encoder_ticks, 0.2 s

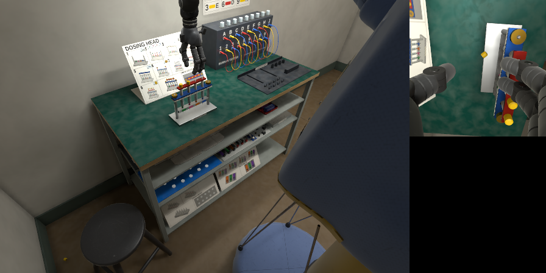R joints 116 21 -117 99 -70 20 -9, 786 -53 1015, 2 -1 -100, -100 8 -2, 60, tips 0 -42 177, 15 40 178, -15 40 178. Torso joints 670. Base. Camera 25 554 1474, 54 -49 -68, -67 -74 -1
3370,2287,716,3178,1257,2271,1942,60,0,-42,177,15,40,178,-15,40,178,670,0,0,2048

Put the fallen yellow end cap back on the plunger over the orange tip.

3354,2273,704,3132,1264,2285,1913,60,0,-42,177,15,40,178,-15,40,178,669,0,0,2048
